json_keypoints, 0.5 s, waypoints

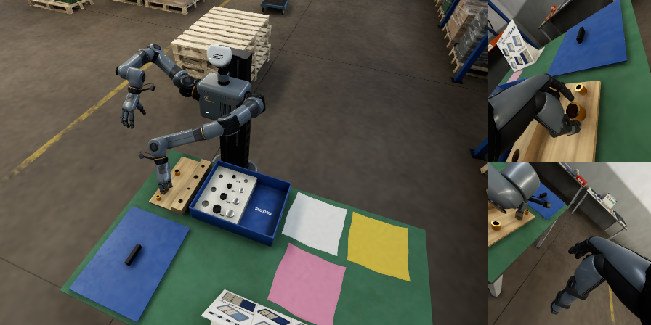R 429 -331 1060, 0 0 -100, 100 0 0, 96, tips 17 -13 122, 29 106 123, 6 107 125, -18 107 121. L 654 -50 884, 0 0 -100, -77 -64 0, 27, tips 16 -16 123, 26 -76 125, 6 -44 75, -13 -40 66. Base. Camera 1229 587 1985, -61 -23 -76, -38 92 3
{"right": {"points": [429.1, -331.1, 1179.5, 371.1, -331.2, 1059.5, 487.1, -331.1, 1059.5], "thumb": [16.8, -12.7, 121.9], "index": [29.1, 106.0, 123.5], "middle": [5.6, 107.0, 124.6], "ring": [-18.0, 106.8, 121.1]}, "left": {"points": [654.2, -50.1, 1004.3, 636.1, -65.1, 884.2, 672.5, -34.6, 884.3], "thumb": [16.4, -16.2, 123.4], "index": [26.2, -76.3, 125.2], "middle": [5.6, -44.1, 74.8], "ring": [-13.1, -40.3, 66.5]}, "base": [0.0, 0.0, 0.000]}

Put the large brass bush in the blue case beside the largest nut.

{"right": {"points": [428.9, -330.8, 1179.6, 370.9, -331.0, 1059.6, 486.9, -330.9, 1059.7]}, "left": {"points": [654.5, -50.0, 1004.0, 640.1, -61.9, 884.0, 669.0, -37.6, 884.0], "thumb": [16.4, -22.4, 123.4], "index": [24.9, -67.2, 125.3], "middle": [5.6, -44.1, 74.9], "ring": [-13.2, -40.3, 66.6]}, "base": [-0.1, 0.0, 0.000]}
